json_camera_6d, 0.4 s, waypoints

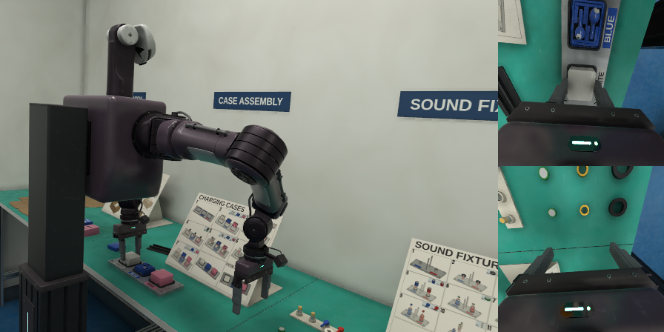R 6 366 920, -9 99 11, -64 3 -77, 110. L -440 331 1258, 0 100 5, -66 4 -75, 49. Base. Camera 550, 8 -99 -12
{"right": {"position": [0.006, 0.366, 0.920], "rotation": [0.765, 0.138, -0.629, -0.638, 0.031, -0.769], "gripper": 0.110}, "left": {"position": [-0.440, 0.331, 1.258], "rotation": [0.755, 0.034, -0.655, -0.656, 0.036, -0.754], "gripper": 0.049}, "base": [0.000, 0.000, 0.000]}

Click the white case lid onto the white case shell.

{"right": {"position": [0.006, 0.365, 0.921], "rotation": [0.765, 0.138, -0.629, -0.639, 0.032, -0.769], "gripper": 0.110}, "left": {"position": [-0.438, 0.314, 1.256], "rotation": [0.756, 0.036, -0.653, -0.654, 0.032, -0.756], "gripper": 0.041}, "base": [0.000, 0.000, 0.000]}
